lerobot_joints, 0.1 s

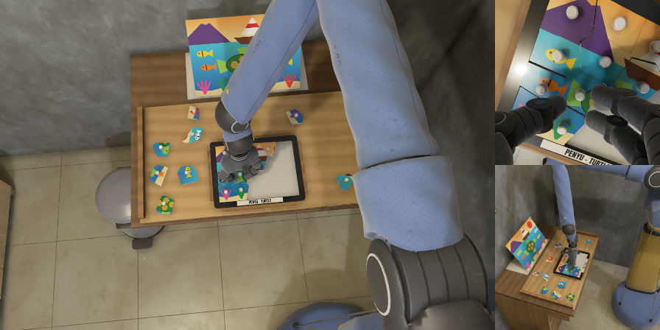R joints 1 99 -60 118 -31 -16 -94, 284 -662 57, 0 1 -100, -95 -31 0, 22, tips 0 -23 177, 15 23 178, -15 19 178. Torso joints 915. Base. Camera 322 -210 1348, -5 -35 -94, -99 14 0
{"j1.pos": 0.9, "j2.pos": 99.0, "j3.pos": -60.3, "j4.pos": 118.3, "j5.pos": -31.1, "j6.pos": -15.6, "j7.pos": -93.6, "grip.pos": 15, "thumb_x.pos": 0.0, "thumb_y.pos": -23.2, "thumb_z.pos": 176.8, "index_x.pos": 15.2, "index_y.pos": 23.2, "index_z.pos": 178.4, "middle_x.pos": -15.2, "middle_y.pos": 19.5, "middle_z.pos": 177.8, "t1.pos": 914.5, "forward.pos": 0.0, "left.pos": 0.0, "turn_left.pos": 0.0}

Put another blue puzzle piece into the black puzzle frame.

{"j1.pos": 1.8, "j2.pos": 99.5, "j3.pos": -58.2, "j4.pos": 118.2, "j5.pos": -34.0, "j6.pos": -14.2, "j7.pos": -96.1, "grip.pos": 15, "thumb_x.pos": 0.0, "thumb_y.pos": -22.8, "thumb_z.pos": 176.8, "index_x.pos": 15.2, "index_y.pos": 22.4, "index_z.pos": 178.4, "middle_x.pos": -15.2, "middle_y.pos": 21.3, "middle_z.pos": 178.2, "t1.pos": 914.5, "forward.pos": 0.0, "left.pos": 0.1, "turn_left.pos": 0.0}
